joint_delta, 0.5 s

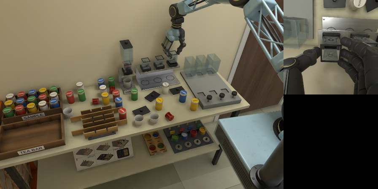R joints -1 62 19 62 -20 58 -76, 916 147 217, 1 0 -100, -11 99 -1, 43, tips 0 -34 176, 30 30 178, 0 32 178, -30 30 178. Torso joints 609. Base. Camera -281 600 962, 73 -15 -66, -19 -98 1

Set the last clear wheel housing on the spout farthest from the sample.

R499510498498498492501485t500510498i500496499m500492498r500496499 B500500500
